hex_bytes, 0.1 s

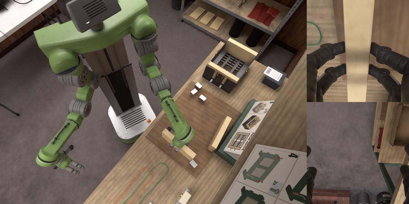R -516 1150 121, 0 100 0, 82 0 -57, 126, tips 18 -74 147, 18 74 147, -18 74 147, -18 -74 147. L 116 1116 221, -1 100 0, 67 0 74, 25, tips 18 20 145, 18 -21 146, -18 -21 146, -18 20 146. Base. Camera 1305, -3 92 40, 100 3 0

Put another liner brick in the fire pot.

80080080080080080000080080080080080080080080080080080080079F8F57617FD8057C3EA7800800800800800800800800800800800800800800800
